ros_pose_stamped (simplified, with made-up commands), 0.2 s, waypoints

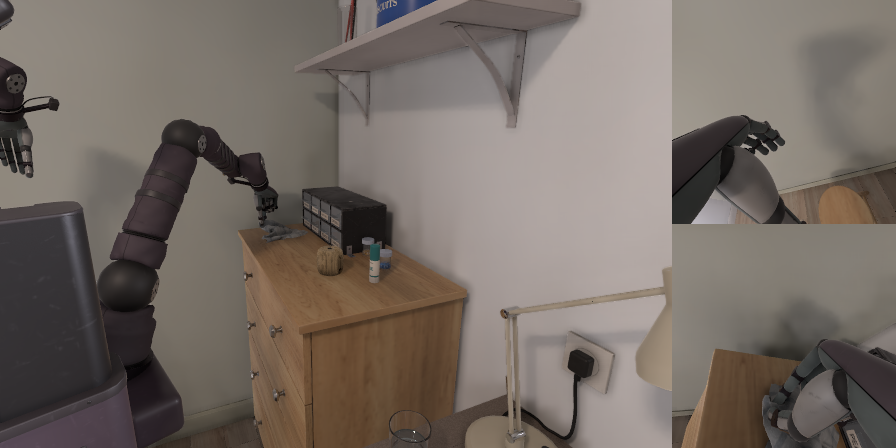R 442 -731 55, 0 0 -100, 65 -76 0, 0, tips 15 31 140, 15 45 142, 7 38 66, -9 37 57, -23 35 52. L 484 -75 291, 0 0 -100, -100 0 0, 114, tips 15 24 137, 21 -109 141, 4 -109 141, -13 -110 136, -28 -111 118. Camera -785 -61 410, 74 -62 -26, -64 -77 0
right_pose: {position: {x: 0.4424, y: -0.7314, z: 0.0546}, orientation: {x: -0.938, y: -0.347, z: 0.001, w: 0.001}}
right_gripper: {position: 0.0000}
right_thumb: {thumb_x: 0.0149, thumb_y: 0.0311, thumb_z: 0.1405}
right_index: {index_x: 0.0150, index_y: 0.0449, index_z: 0.1420}
right_middle: {middle_x: 0.0071, middle_y: 0.0378, middle_z: 0.0659}
right_ring: {ring_x: -0.0088, ring_y: 0.0366, ring_z: 0.0571}
right_little: {little_x: -0.0233, little_y: 0.0353, little_z: 0.0518}
left_pose: {position: {x: 0.4838, y: -0.0753, z: 0.2912}, orientation: {x: 0.707, y: -0.707, z: -0.001, w: 0.000}}
left_gripper: {position: 0.1142}
left_thumb: {thumb_x: 0.0151, thumb_y: 0.0244, thumb_z: 0.1374}
left_index: {index_x: 0.0210, index_y: -0.1092, index_z: 0.1406}
left_middle: {middle_x: 0.0040, middle_y: -0.1093, middle_z: 0.1405}
left_ring: {ring_x: -0.0125, ring_y: -0.1100, ring_z: 0.1359}
left_little: {little_x: -0.0281, little_y: -0.1111, little_z: 0.1181}

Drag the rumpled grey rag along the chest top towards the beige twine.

right_pose: {position: {x: 0.4245, y: -0.6904, z: 0.0646}, orientation: {x: -0.878, y: -0.478, z: 0.002, w: 0.001}}
right_thumb: {thumb_x: 0.0169, thumb_y: 0.0507, thumb_z: 0.1347}
right_index: {index_x: 0.0192, index_y: 0.0257, index_z: 0.1324}
right_middle: {middle_x: 0.0070, middle_y: 0.0375, middle_z: 0.0658}
right_little: {little_x: -0.0221, little_y: 0.0340, little_z: 0.0534}
left_pose: {position: {x: 0.4840, y: -0.0752, z: 0.2910}, orientation: {x: 0.707, y: -0.707, z: -0.001, w: 0.000}}
